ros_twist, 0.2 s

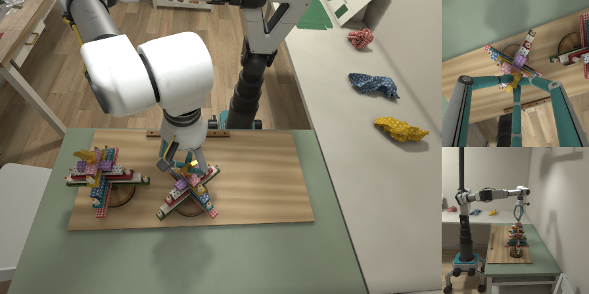R 591 -292 253, 0 0 -100, -76 -65 0, 2, tips 0 -10 196, 0 6 198, -3 6 197. Base. Camera 823 -270 740, -51 11 -85, 6 99 9

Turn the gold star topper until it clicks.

twist: {linear: {x: -0.001, y: -0.001, z: 0.005}, angular: {x: 0.00, y: 0.00, z: 0.00}}
gripper: {position: 0.069}
thumb: {thumb_x: 0.000, thumb_y: -0.009, thumb_z: 0.006}
index: {index_x: 0.008, index_y: 0.004, index_z: 0.014}
middle: {middle_x: -0.008, middle_y: 0.005, middle_z: 0.014}
cmd_vel: {linear: {x: 0.002, y: 0.000}, angular: {z: 0.00}}
